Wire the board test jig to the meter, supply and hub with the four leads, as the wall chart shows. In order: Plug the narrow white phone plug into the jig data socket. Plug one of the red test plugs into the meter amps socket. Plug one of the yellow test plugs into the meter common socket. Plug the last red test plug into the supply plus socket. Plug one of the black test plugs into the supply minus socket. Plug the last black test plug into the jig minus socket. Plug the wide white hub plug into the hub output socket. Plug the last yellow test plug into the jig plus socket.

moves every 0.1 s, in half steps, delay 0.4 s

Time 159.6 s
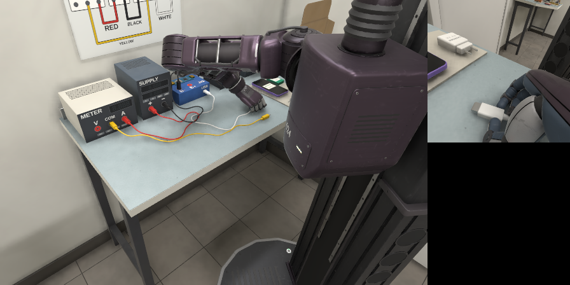C539 R539638475530588537578500437006t515526590i515551591m505537561r492533555l482533549e474568423

R500456497t501507497r500500498l501501498
R501456496t501504498i501496498m500500497r500500498
R500470497t500503499r500500498l500500498
Ri500497499m500501498r500501498l500500498
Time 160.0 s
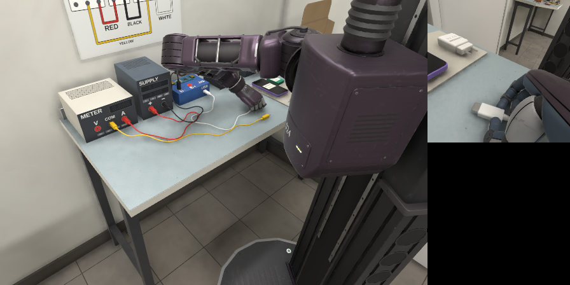C539 R539637475530588537578500437005t515526590i515550591m505537558r492533552l482533547e474568423

hold
hold
R501500498
hold
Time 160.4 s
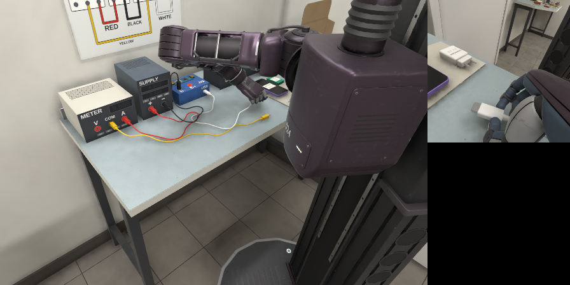C539 R539630475530588537578500437005t515526590i515550591m505537555r492533550l482534545e473563422

R503500500
hold
R501500498
hold
hold
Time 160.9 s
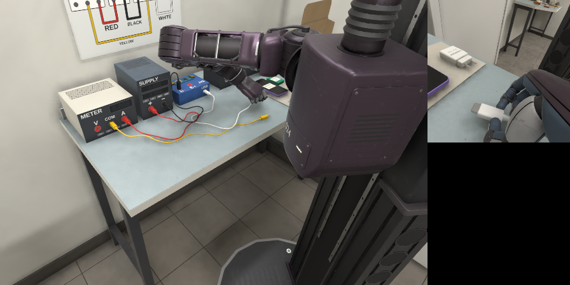C539 R539630475530588537578500437006t515526590i515551592m505538554r492534549l482534544e473563422

R494466508500482500500
R488432519500464500500
R484414528500446500500
R480420533500438500500t501504499i501496498m500500501r499501500l500500501
R478438539500434500500t501505498i501495497m501500500r499501499
R478458539501432498500t501506498i501494497l500501500
